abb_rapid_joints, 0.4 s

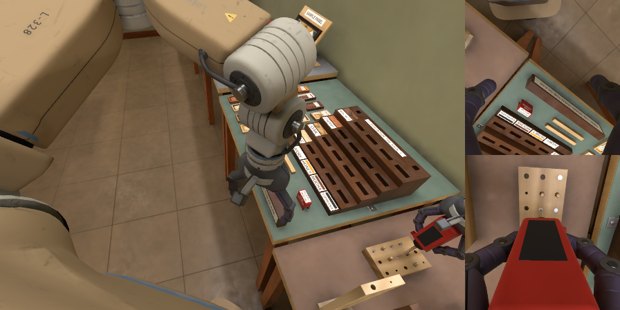R joints 91 8 -132 43 -57 31 88, 517 -258 169, 0 3 -100, 70 71 2, 34, tips 0 -27 145, 0 24 146. L joints 114 12 -109 116 -67 14 102, 316 117 297, 0 -1 -100, 2 100 -1, 101, tips 0 59 146, 0 -59 146. Torso joints 627. Base. Camera 86 40 715, 57 35 -74, 52 -86 0
T_ROB_R: MoveAbsJ [90.7,8.0,-132.3,43.0,-57.4,30.9,88.3], vmax, fine, tool0;
T_ROB_R: g_MoveTo 34.4;
T_ROB_R: Set_thumb [0.0,-27.1,144.7];
T_ROB_R: Set_index [0.0,23.9,145.7];
T_ROB_L: MoveAbsJ [113.5,11.9,-108.5,116.4,-67.4,14.2,102.5], vmax, fine, tool0;
T_ROB_L: g_MoveTo 101.5;
T_ROB_L: Set_thumb [0.0,59.3,145.8];
T_ROB_L: Set_index [0.0,-58.8,146.4];
Set_torso [626.8];
Set_base [0.0,0.0,0.0];

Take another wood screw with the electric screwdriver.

T_ROB_R: MoveAbsJ [90.0,7.6,-132.6,42.0,-57.0,31.1,88.2], vmax, fine, tool0;
T_ROB_R: g_MoveTo 19.4;
T_ROB_R: Set_thumb [0.0,12.1,125.6];
T_ROB_R: Set_index [0.0,-28.0,107.7];
T_ROB_L: MoveAbsJ [113.5,11.8,-108.6,116.2,-67.4,14.3,102.3], vmax, fine, tool0;
T_ROB_L: g_MoveTo 101.6;
T_ROB_L: Set_thumb [0.0,59.1,146.0];
T_ROB_L: Set_index [0.0,-58.7,147.0];
Set_base [0.0,0.2,0.0];
